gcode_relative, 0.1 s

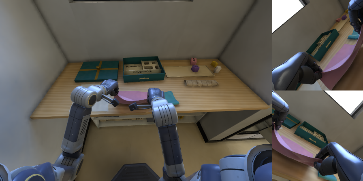R 443 -96 963, 33 2 -95, 94 -12 32, 0, tips 15 44 122, 20 56 126, 4 53 124, -12 49 122, -28 51 109. L 508 93 962, 31 -8 -95, -85 42 -31, 0, tips 14 -40 125, 21 -50 125, 5 -49 126, -12 -47 121, -28 -89 109. Base. Camera 112 -4 1415, 67 -4 -74, -5 -100 0

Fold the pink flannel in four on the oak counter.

T1 G91 G1 X-0.5 Y0.8 Z10.4 A0.6 B2.0 C-2.2 S0.0
T2 G91 G1 X10.5 Y-2.8 Z10.3 A1.3 B1.6 C-2.6 S0.0
